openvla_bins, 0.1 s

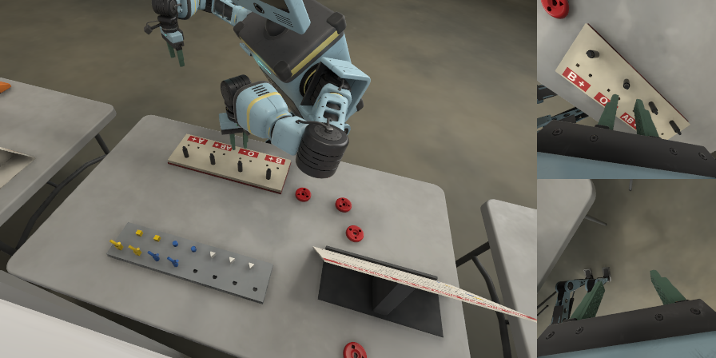R -402 -528 1155, -5 61 79, -61 -64 46, 80. L -99 -115 886, -6 62 78, -97 15 -19, 28. Base. Camera 788, 6 -62 -79

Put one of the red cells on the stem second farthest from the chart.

128 128 128 128 128 128 185 128 128 128 128 128 128 66 127 126 133
